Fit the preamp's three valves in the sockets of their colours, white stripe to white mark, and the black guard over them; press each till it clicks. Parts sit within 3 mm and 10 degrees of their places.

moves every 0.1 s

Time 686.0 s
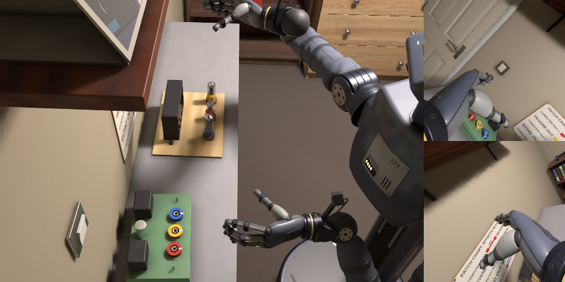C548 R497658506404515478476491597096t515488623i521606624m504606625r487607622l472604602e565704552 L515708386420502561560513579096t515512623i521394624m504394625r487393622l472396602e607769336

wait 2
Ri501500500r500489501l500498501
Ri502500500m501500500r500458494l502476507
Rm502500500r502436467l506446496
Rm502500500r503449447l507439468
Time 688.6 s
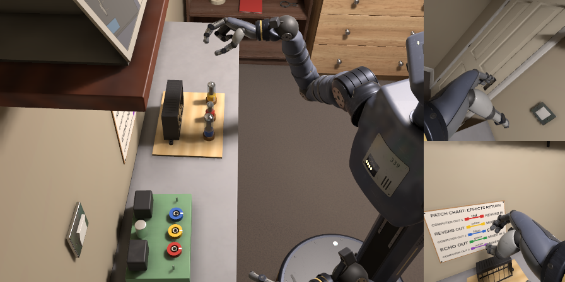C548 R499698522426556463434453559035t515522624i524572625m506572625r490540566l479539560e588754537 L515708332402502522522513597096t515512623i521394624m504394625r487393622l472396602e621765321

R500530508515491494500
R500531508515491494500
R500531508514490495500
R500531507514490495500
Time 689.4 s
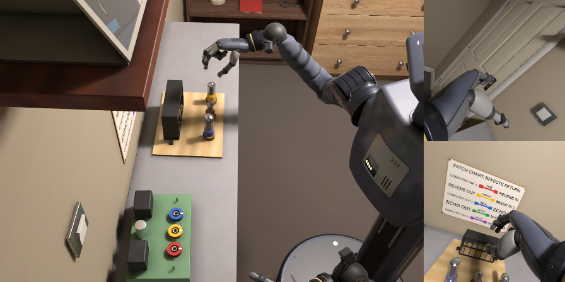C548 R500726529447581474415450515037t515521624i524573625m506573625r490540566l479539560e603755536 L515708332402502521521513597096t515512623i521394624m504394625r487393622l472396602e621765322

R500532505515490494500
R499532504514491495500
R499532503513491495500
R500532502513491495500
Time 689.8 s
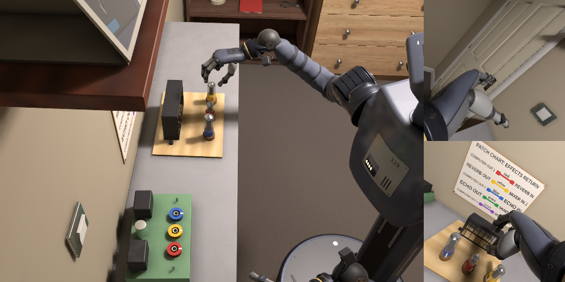C548 R500740531458589485410456492037t515521624i524573625m506573625r490540566l479539560e606753537 L515708332402502521521513597096t515512623i521394624m504394625r487393622l472396602e621765322

R500530502510493496500
R500527502507496497500
R500520501
R500512500
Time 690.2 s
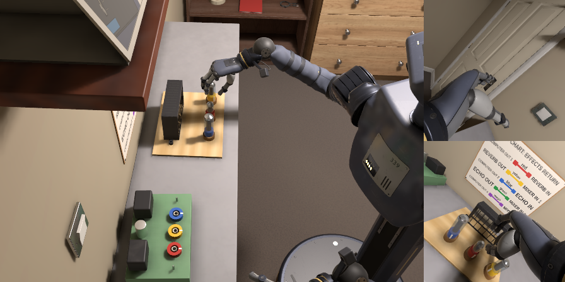C548 R500752532463593492409462481037t515521624i524573625m506573625r490540566l479539560e609754536 L515708332402503521521513597096t515512623i521394624m504394625r487393622l472396602e621765322

R500505500
R501502500
R500501500
R500501500
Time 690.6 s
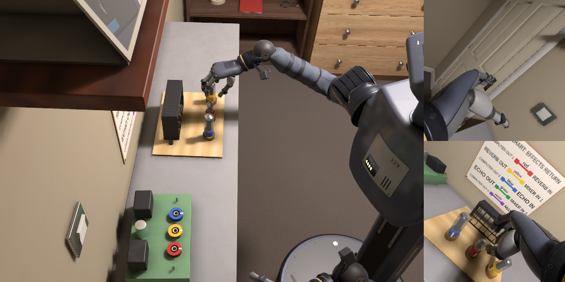C548 R500753532463592492409462481037t515521624i524573625m506573625r490540566l479539560e609754536 L515708332402502521521513597096t515512623i521394624m504394625r487393622l472396602e621765322

hold
hold
R500500500500499500500
R500500500500496500500
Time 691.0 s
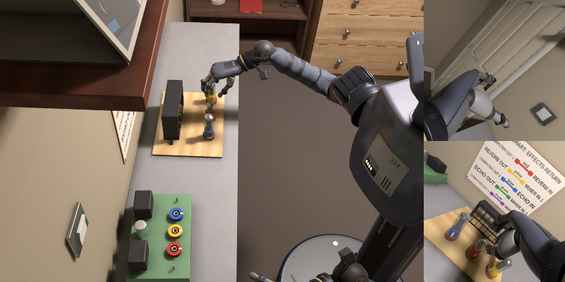C548 R500753532463592492410462480037t515521624i524573625m506573625r490540566l479539560e609754536 L515708332402502521521513597096t515512623i521394624m504394625r487393622l472396602e621765322

R500501501500493500500
R499503502500488500500
R499505502500484500500
R497510501500486500500
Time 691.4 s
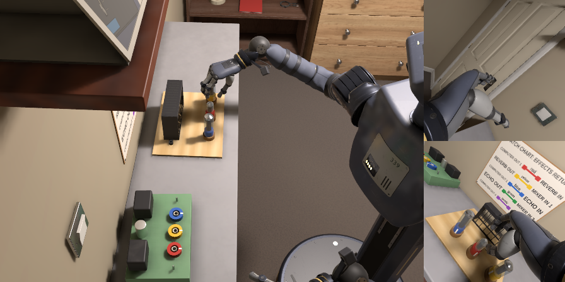C548 R500755532465592485415462464037t515521624i524573625m506573625r490540566l479539560e607752538 L515708332402502521521513597096t515512623i521394624m504394625r487393622l472396602e621765322

R496516499500490500500t500504500i500496500m500496500
R496522498t500505500i500490500m500490500
R497525498m500495500
R498522499500500500500t500504500i500495500m500495500
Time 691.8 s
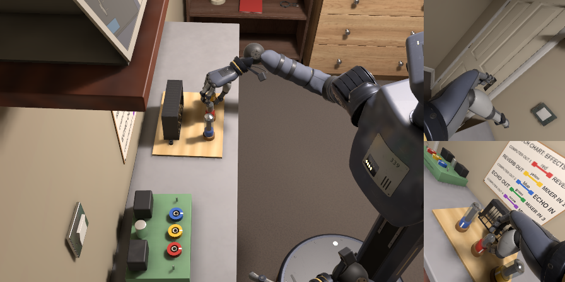C548 R498764532466592483417462459025t515525624i524565625m506566625r490540566l479539560e606754536 L515708332402503521521513597096t515512623i521394624m504394625r487393622l472396602e621765322

R500515500t500503500i500498500m500497500
R500509500t500503500i501500500
R500505500t500505499i499496499m500497499r500500499l500500499
Rt501513497i499492498m500494497r500500497l501500497
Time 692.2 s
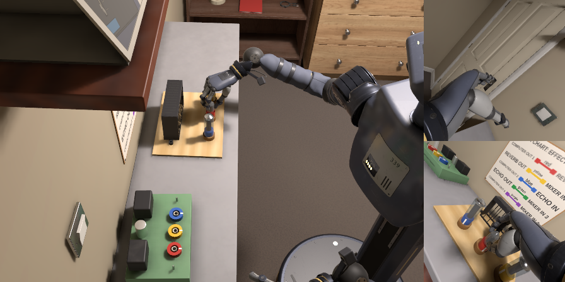C548 R498768532466592483417462458022t515528624i524564625m506565626r490540566l478539559e606755535 L515708332402502521521513597096t515512623i521394624m504394625r487393622l472396602e621765322

Rt502520493i498489496m500490495
Rt502519494r500500497
R500499500t501520494i498489497m500489496r500500497l501500497
R500492499
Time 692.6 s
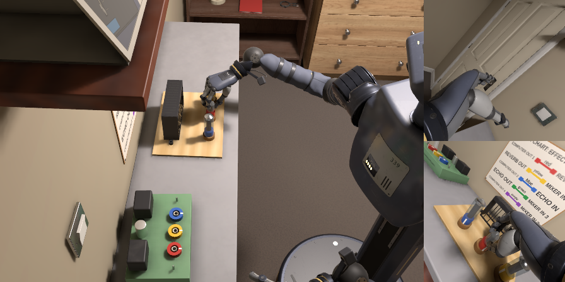C548 R498768532466593483417462458019t515529624i524562625m506564625r490540562l479539556e606755535 L515708332402502521521513597096t515512623i521394624m504394625r487393622l472396602e621765322

R499484498r500500497
R496476495r500500497l500500498
R492471490500502500500e491488511
R484470478500504500500t502521493i499491497m499491496r500501497l500501498
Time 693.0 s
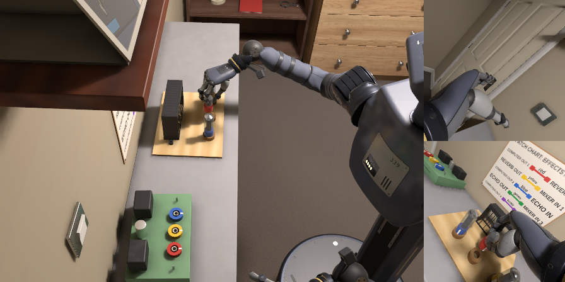C548 R496757528466593484416462460019t515528624i524561625m506563625r490540559l479539553e604752538 L515708332402502521521513597096t515512623i521394624m504394625r487393622l472396602e621765322

R478474467500505500500
R474479459500506499500
R473484455500506499500t502520494m500492497r500501499l500501499
R474488452500506500500
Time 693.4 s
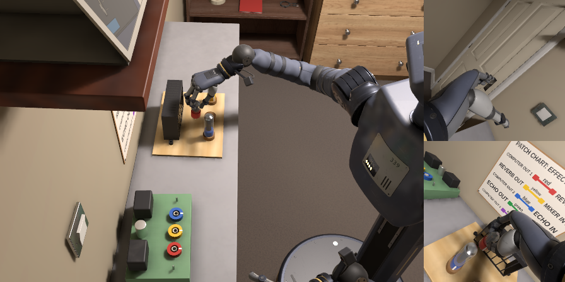C548 R484749511466593487413464467019t515528624i524561625m506563625r490541557l479541552e593747543 L515708332402503521521513597096t515512623i521394624m504394625r487393622l472396602e621765322

R475491451500507500500
R477493450500507499500t502519494i498492497r499501499l500501499
R478494448500506499500t502518494
R480496447500506500500i498493498r499501499
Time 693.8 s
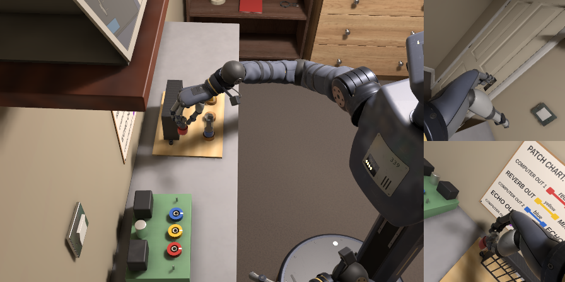C548 R475746492467594490410465474019t515528624i524561625m506563625r490542556l478542551e575741544 L515708332402503521521513597096t515512623i521394624m504394625r487393622l472396602e621765322

R482497448500507500500r500501499e453498481
R484497448500507500500t502520494i498491497e452510469
R485497446500506500500e453518457
R487498444500506499500
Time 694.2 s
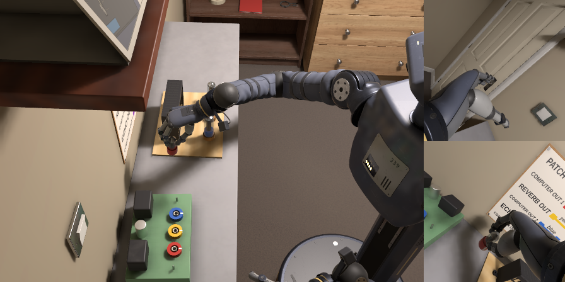C548 R467745467466594494407466485019t516528624i523561625m506563625r490543556l478542551e555743532 L515708332402503521521513597096t515512623i521394624m504394625r487393622l472396602e621765322

R489498443499506499500
R492498443500506500500i499491497
R495498444500506500500
R498498444500506499500
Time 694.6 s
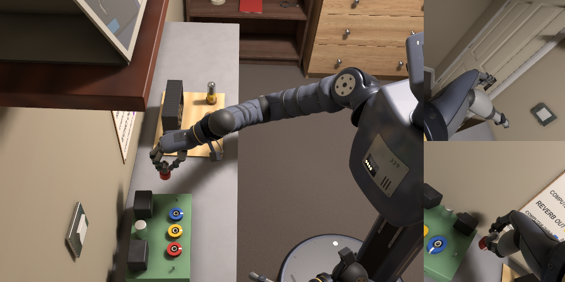C548 R463745442467594497406467494019t516528624i524561625m506563625r490543556l478542551e539750507 L515708332402503521521513597096t515512623i521394624m504394625r487393622l472396602e621765322

R500498443500506499500
R503498443500506500500
R506499444500507500500
R508499445500507499500t501519494e490493447
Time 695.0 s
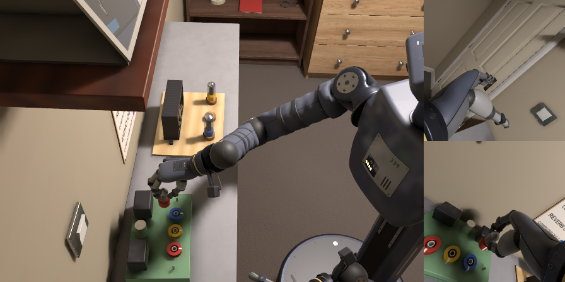C548 R465744418468595500405468503019t516528624i524561625m506563625r490543556l478542551e532750483 L515708332402503521521513597096t515512623i521394624m504394625r487393622l472396602e621765322

R510499448500506499500
R512499453500505499500
R514501459500504500500
R513502468500502500500
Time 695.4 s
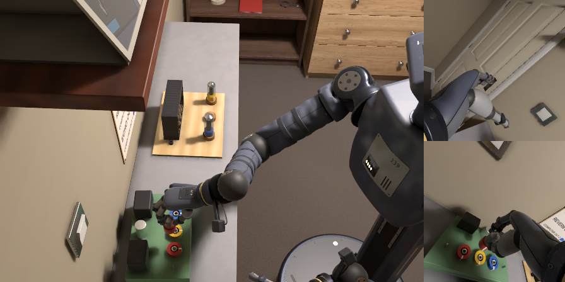C548 R470744399469595503405469510019t516528624i524561625m506563625r490543556l478542551e530747463 L515708332402503521521513597096t515512623i521394624m504394625r487393622l472396602e621765322

R511503476500501500500
R507503485
R504503492
R502502497
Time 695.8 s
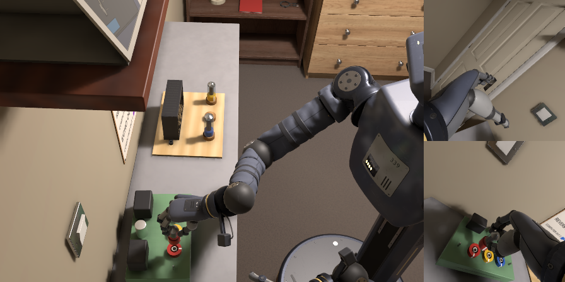C548 R472745393469595503405469510019t516528624i524561625m506563625r490543556l478542551e532747456 L515708332402502521521513597096t515512623i521394624m504394625r487393622l472396602e621765322

R501501499
hold
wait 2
R500504500500499500500
R499509500500497500500
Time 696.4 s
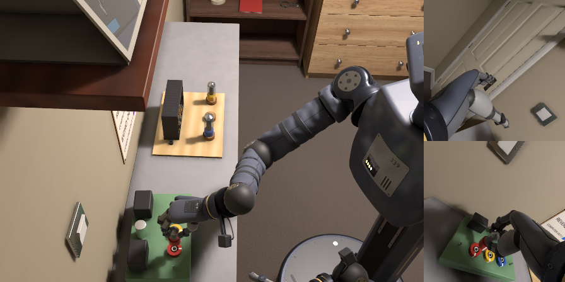C548 R473747393469595503405469509019t516528624i524561625m506563625r490543556l478542551e532747457 L515708332402502521521513597096t515512623i521394624m504394625r487393622l472396602e621765322

R498514500500496500500
R497516500499496500500e501506511
R498516500499497500500
R500513500
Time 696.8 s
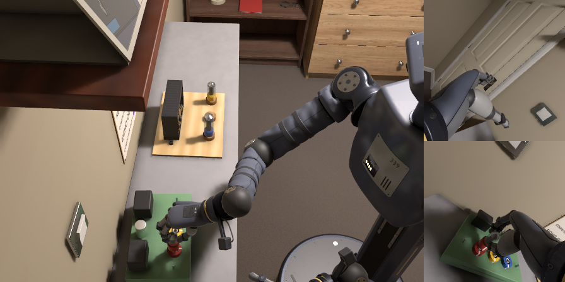C548 R472753392469595501405469505019t516528624i524561625m506563625r490543556l478542551e533750460 L515708332402503521521513597096t515512623i521394624m504394625r487393622l472396602e621765322

R501510500
R500507501
hold
R500501500m500493498
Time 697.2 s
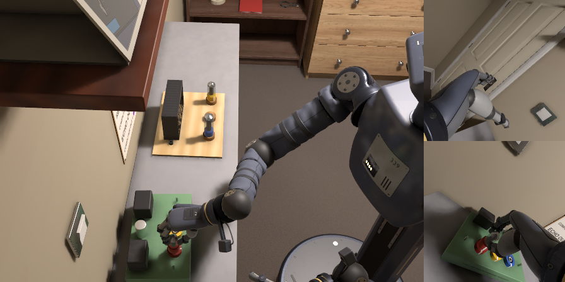C548 R472756393469595500405469505019t516528624i524561625m506563625r490543556l478542551e534752461 L515708332402502521521513597096t515512623i521394624m504394625r487393622l472396602e621765321

hold
hold
R500501500t501522492i498490496m500490496
R500504500t503534485i497484494m500485493r500500501l500500501
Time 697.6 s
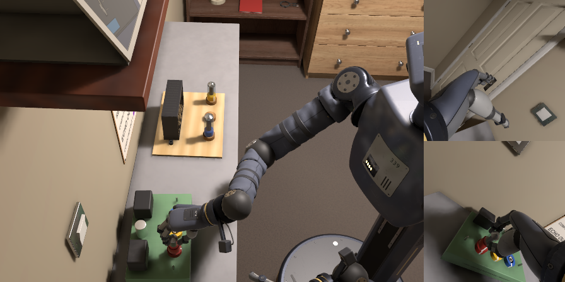C548 R472756392469595500405469505018t515529624i524561625m506563625r490543556l478542551e534752461 L515708332402502521521513597096t515512623i521394624m504394625r487393622l472396602e621765321

R500509500t504537483i497482493m499483492
R500514501t504537483i497481493m499482492
R500518501m499481492r500501499
R498522501t505534484i496480492m500479491l500500499
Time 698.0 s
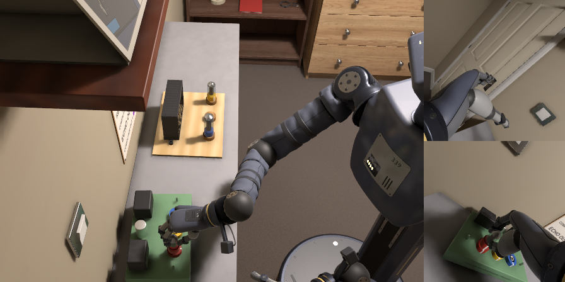C548 R472757392468595499405468505016t515532623i525561625m506565625r490543557l478542551e535753462 L516707332402502521521513597096t515512623i521394624m504394625r487393622l472396602e621765322

R497524501i496481493m499479491
R497524501
hold
hold
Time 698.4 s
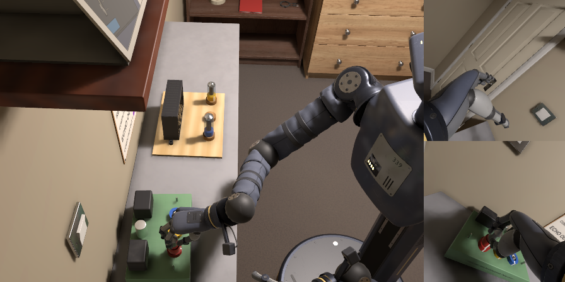C548 R473759392467594499406467504012t513537620i526560625m503568627r490543556l478542551e536754462 L516707332402502521521513597096t515512623i521394624m504394625r487393622l472396602e621765322

Rt506528488m502476489l501500500
hold
R494519503t506525490i495484493m502477490
R494513503t505522492i495486494m501478491
R494506503t505519494i495487495m501480492
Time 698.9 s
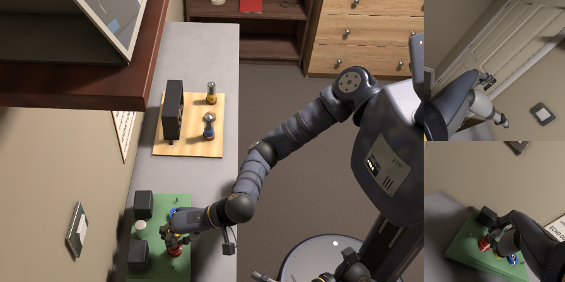C548 R473759392468595499405468504013t513537621i526560625m504569627r490543556l478542551e536753462 L516707332402502521521513597096t515512623i521394624m504394625r487393622l472396602e621765322

R494500503t504517494i496488495
R495495503t505517495i497489496m502482493 L497501500500500500500
R496495503t505517495m502484494
Ri497491496
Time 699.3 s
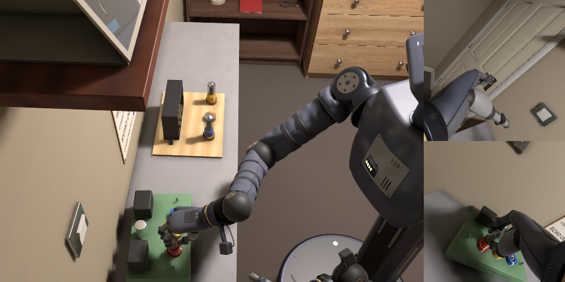C548 R473758392470596500405470504015t513533623i526559625m505567627r490543556l478542551e535753461 L515708332402502521521513597096t515512623i521394624m504394625r487393622l472396602e621765322

Rt504518494i497492497m501486494
hold
Rt503513496i498494498m500490496
Rt501505499i499498499m500496499
Rt500499500i500501500m500501500
Rt500498500i500502500m500502500
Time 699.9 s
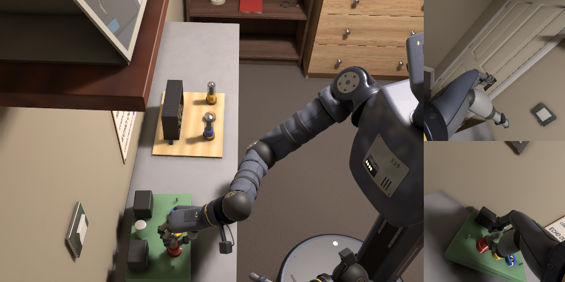C548 R472757392470595500405470504019t514530623i526561625m505567627r490543556l478542551e535752461 L515708332402502521521513597096t515512623i521394624m504394625r487393622l472396602e621765322

R498499502t500498500i500503500m500504500
Rt499498500i500504500m500505500
Rt500492500i500512500m500506499r500498504l500498504
Rt500490501i499509500m501503499l500499503
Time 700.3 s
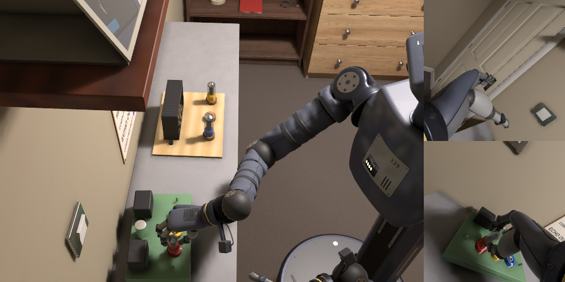C548 R472757393469595500405469505032t514524623i526570625m505573626r490542558l478541552e535752461 L515708332402502521521513597096t515512623i521394624m504394625r487393622l472396602e621765322

Rt501491501i498506500m501501499r500498507l501498506
Rt501498501r500499504l501499503
Rr500500504l500500502
Rr500500502l500500502
R500501500r500500502
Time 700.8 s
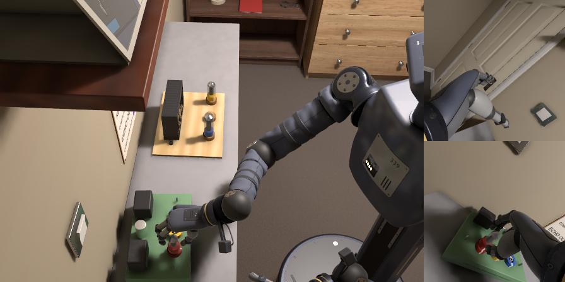C548 R472757392469595500405469505038t515520625i524573625m506573626r490541563l478540556e535752461 L515708332402502521521513597096t515512623i521394624m504394625r487393622l472396602e621765322

Rt500501500r500500502
Rl500500502
R501495500r500499501
R500488500
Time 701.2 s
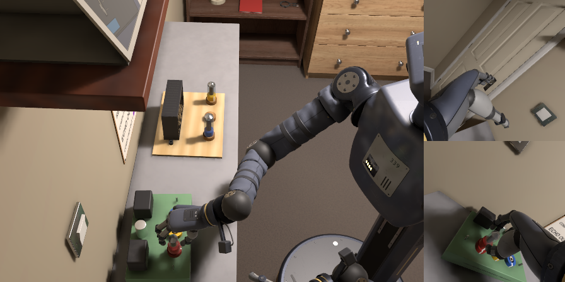C548 R472757392469595500405469505037t515521625i524573625m506573626r490541566l478539559e535752461 L515708332402502521521513597096t515512623i521394624m504394625r487393622l472396602e621765322

R499479501
R498473505e490487499
R495475514e490488506
R491479524500502500500t500498500i500502500m500502500e491492514
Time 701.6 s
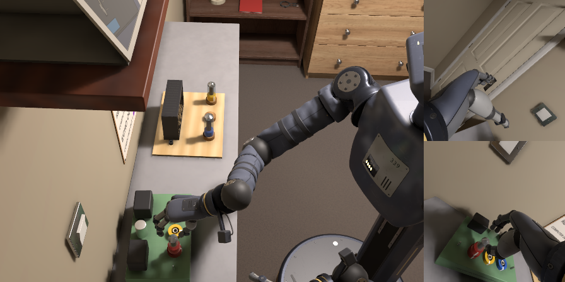C548 R471747395469595500405469505037t515521625i524573625m506573626r490540566l478540560e531748461 L515708332402502521521513597096t515512623i521394624m504394625r487393622l472396602e621765322

R489484536500503500500
R488488544501504500500
R488491549501504501500
R490493552500504501500
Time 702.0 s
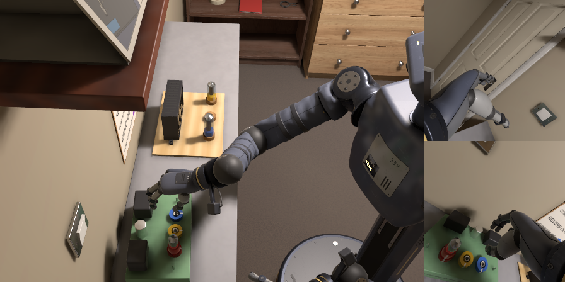C548 R466741413468595503406468509041t515519625i524575625m506575626r490540566l478540560e529747472 L515708332402502521521513597096t515512623i521394624m504394625r487393622l472396602e621765322

R493495553500504501500
R494496552501504501500e503500539
R496497552501505500500e505499539
R498498552500505500500e509500539
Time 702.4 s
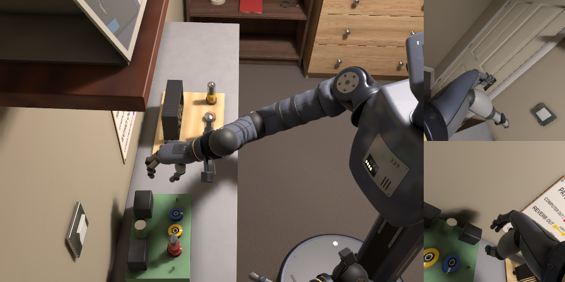C548 R463739436468594505407467515041t515519625i524575625m506575626r490540566l478540560e531748489 L515708332402502521521513597096t515512623i521394624m504394625r487393622l472396602e621765322

R501498553500504501500
R502499554501504501500
R504499553501505500500
R505500552501505500500
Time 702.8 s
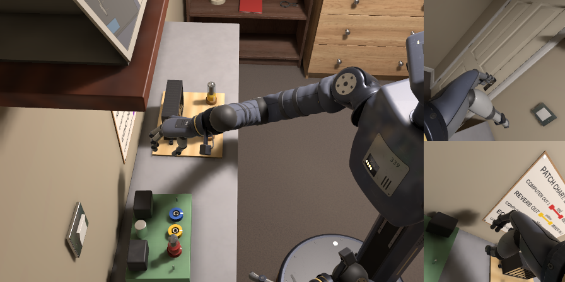C548 R464739456467594507408466520041t515519625i524575625m506575626r490540566l478540560e538748506 L515708332402502521521513597096t515512623i521394624m504394625r487393622l472396602e622765322

R507500552501504501500
R509501552500504501500
R511501552500505500500e527492541
R512502551500505500500
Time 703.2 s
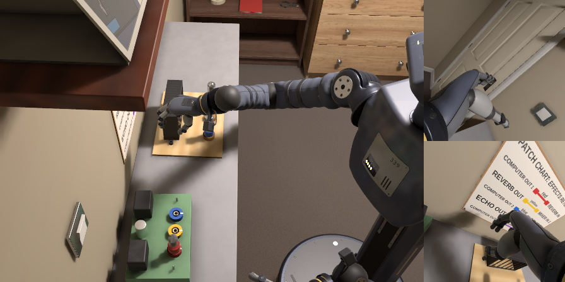C548 R468739481467594510410465527041t515519625i524575625m506575626r490540566l478540560e549746523 L515708332402502521521513597096t515512623i521394624m504394625r487393622l472396602e621765322

R513502551501504501500
R515503551501504501500
R517503551501505500500
R518504550500505500500
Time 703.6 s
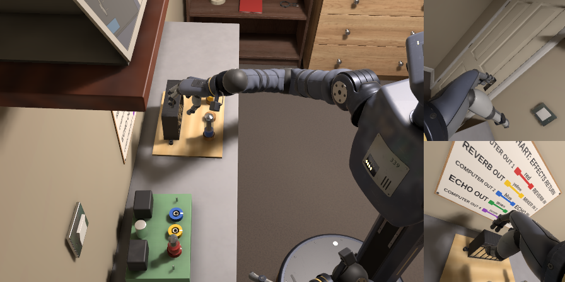C548 R475740503466593512412464532041t515519625i524575625m506575626r490540566l478540560e565744537 L515708332402502521521513597096t515512623i521394624m504394625r487393622l472396602e621765322

R519504549500504501500
R520505549501505501500
R522506549501505500500
R523507547501505500500
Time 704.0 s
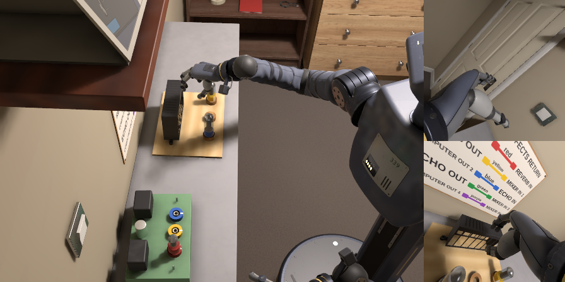C548 R484742524466593514415463537041t515519625i524575625m506575626r490540566l478540560e582749540 L515708332402502521521513597096t515512623i521394624m504394625r487393622l472396602e621765322

R524508545501505501500
R524508542501504501500
R523509538501504500500
R521510533501503500500
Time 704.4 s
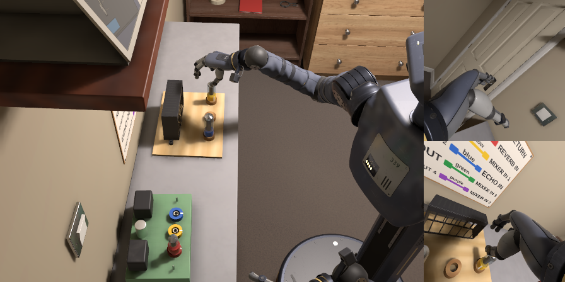C548 R493745541466593517417462542041t515519625i524575625m506575626r490540566l478540560e597755536 L515708332402502521521513597096t515512623i521394624m504394625r487393622l472396602e621765322

R517512526500502500500
R513512519
R508509511500501500500
R504506505
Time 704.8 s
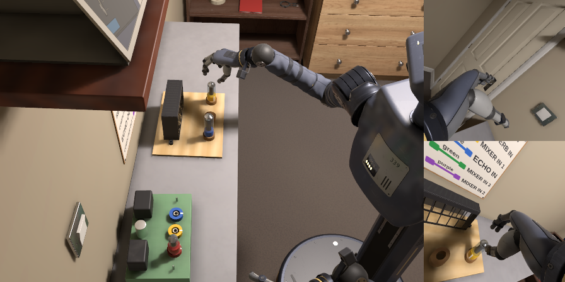C548 R500750552466593518418462544041t515519625i524575625m506575626r490540566l478540560e605757534 L515708332402502521521513597096t515512623i521394624m504394625r487393622l472396602e621765322

hold
R500502500
R500501500
hold
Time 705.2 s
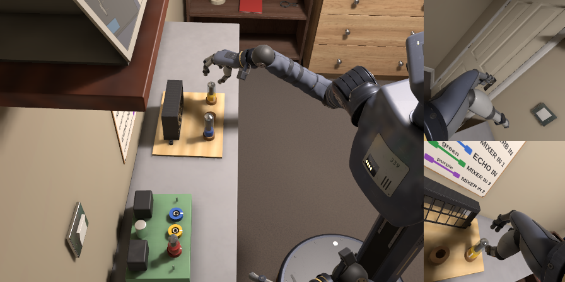C548 R500751552467593518419462544041t515519625i524575625m506575626r490540566l478540560e605758533 L515708332402502521521513597096t515512623i521394624m504394625r487393622l472396602e621765322

hold
R499505501
R498512502e505501498
R497520503501500501500
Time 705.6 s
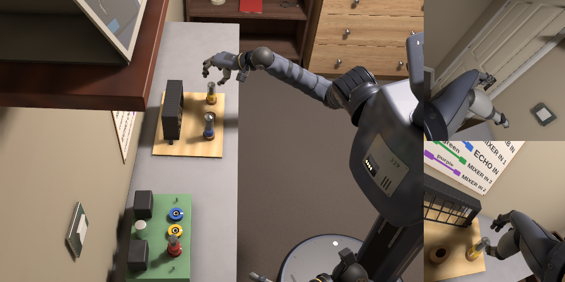C548 R500755553466592518419462544041t515519625i524575625m506575626r490540566l478540560e606758532 L515708332402502521521513597096t515512623i521394624m504394625r487393622l472396602e621765322

R497525504t500505500i500496500m500495500
R498524502500500500500t500506500i500495500m500494500
R499519500t500506500i500495500m500494500
R500513500t500505500i500495500m500494499
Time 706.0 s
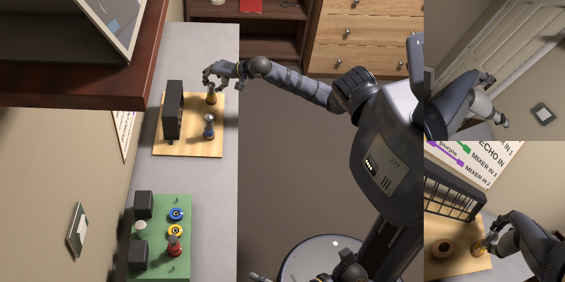C548 R499764553466592518419462544031t515524625i524570625m506570626r490540566l478540560e609761529 L515708332402502521521513597096t515512623i521394624m504394625r487393622l472396602e621765322

R500507500t500505500i500495500m500495499
R500503500t501507498i499497499m500496498l501500499
R500502500t502515496i499494498m500493497r500500497l501500498
Rt502521493i498490497m499490496l501500497
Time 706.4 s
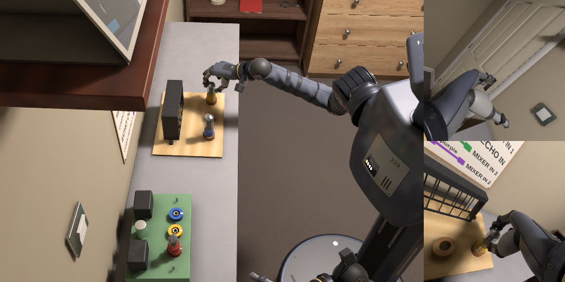C548 R499765553466592519419461544025t515527624i524568625m506567625r490540564l479540558e609761528 L515708332402502521521513597096t515512623i521394624m504394625r487393622l472396602e621765322

Rr500500497
R500497500i499489497m500489496r500500497l500500498
R499492499r500500497l500500498
R498484497m500490497r500500497l500500498
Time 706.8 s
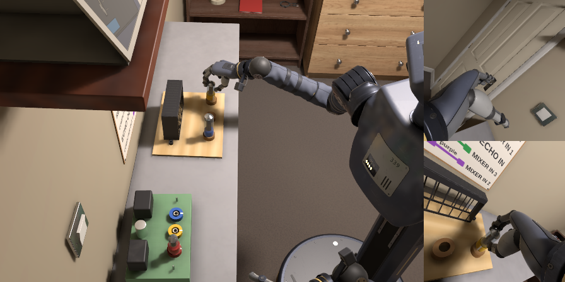C548 R499763553466592518419462544024t515528624i524567625m507566625r490540561l479540555e609761529 L515708332402502521521513597096t515512623i521394624m504394625r487393622l472396602e621765322

R497478492500499500500r500500497l501501498
R493475481500497500500
R488475470500494500500t502520494r500501498l500501498
R485478461500492499500e478490513
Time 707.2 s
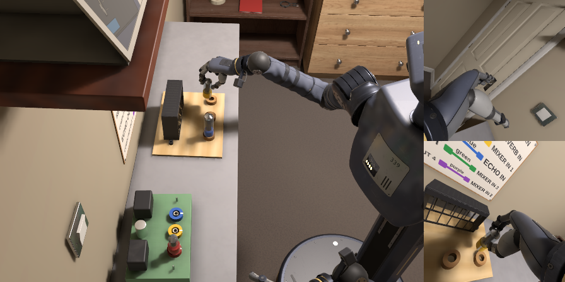C548 R495753543465592516416462539023t515528624i524567625m506566625r491540558l479541553e603759532 L515708332402502521521513597096t515512623i521394624m504394625r487393622l472396602e621765322

R484481455500491499500
R485482452500490499500r499501499l500501498
R485483451500490499500
R485485449500490499500
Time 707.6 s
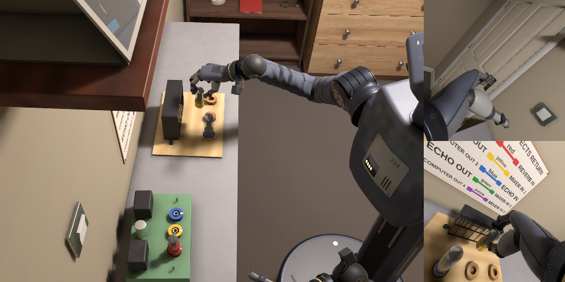C548 R488746523465593512411463526023t515528624i524567625m506566625r490541557l478542551e591754537 L515708332402502521521513597096t515512623i521394624m504394625r487393622l472396602e621765322

R486486448499490499500r500501499
R487487448499490499500e466483507
R487488448500490499500
R488489449500490499500
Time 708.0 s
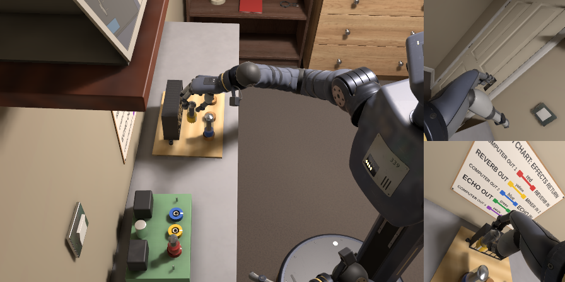C548 R482741500465593507407465513023t515528624i524567625m506566625r490542556l478542551e576747539 L515708332402502521521513597096t515512623i521394624m504394625r487393622l472396602e621765322

R489490449499490499500
R490490447499489499500
R490491446499489499500
R490491446499490500500
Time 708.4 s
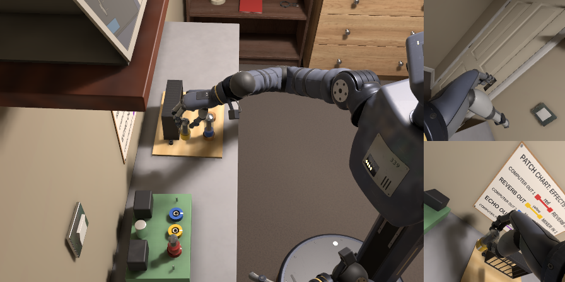C548 R478737477466594502406466499023t515528624i524567625m506566625r490542556l478542551e559741536 L515708332402502521521513597096t515512623i521394624m504394625r487393622l472396602e621765322

R491492446499490500500
R492493446499489499500
R493494446499489499500
R494496446499490499500
